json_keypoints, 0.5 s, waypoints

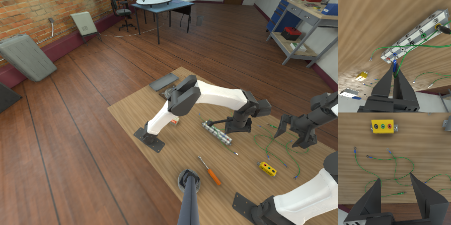R 398 -294 118, 1 1 -100, 1 100 1, 75. L 318 -53 74, 12 -25 -96, 91 42 0, 7. Camera -99 42 637, 49 34 -80, 57 -82 0
{"right": {"points": [397.2, -296.1, 237.6, 397.5, -341.8, 116.9, 398.9, -246.8, 118.3]}, "left": {"points": [303.8, -22.4, 189.6, 330.2, -46.9, 74.4, 305.4, -58.5, 74.4]}}

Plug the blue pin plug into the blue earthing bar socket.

{"left": {"points": [304.4, -23.8, 182.4, 325.5, -48.6, 66.5, 307.4, -57.0, 66.7]}}
